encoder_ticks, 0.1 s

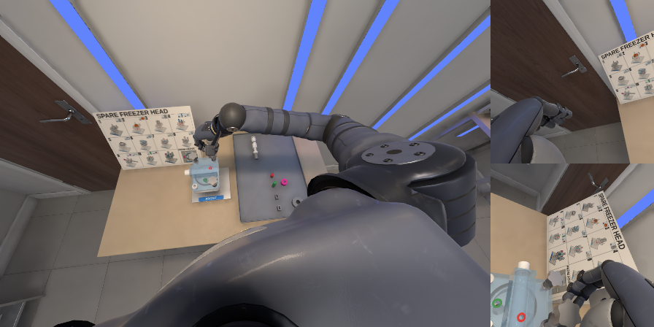R joints 40 39 -58 120 39 -71 28, 462 -72 274, 1 0 -100, 78 63 0, 26, tips 15 25 124, 24 67 125, 6 67 125, -10 42 56, -22 42 51. L joints 15 70 29 118 76 -103 18, 414 448 536, 0 0 -100, -100 0 0, 96, tips 15 12 123, 21 -106 124, 4 -106 125, -13 -107 122, -28 -104 102. Torso joints 899. Base. Head -29 62. Camera 106 -31 791, 41 -22 -89, -48 -88 0
2509,2493,1387,3418,2490,1240,2366,26,15,25,124,24,67,125,6,67,125,-10,42,56,-22,42,51,2216,2841,2373,3394,2907,876,2251,96,15,12,123,21,-106,124,4,-106,125,-13,-107,122,-28,-104,102,899,0,0,2048,1720,2758

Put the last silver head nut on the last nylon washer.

2522,2413,1346,3445,2423,1164,2442,12,16,39,121,23,60,124,6,61,123,-10,43,56,-21,42,51,2215,2840,2374,3394,2907,875,2250,96,15,12,123,21,-106,124,4,-106,125,-13,-107,122,-28,-104,102,899,0,0,2048,1721,2757
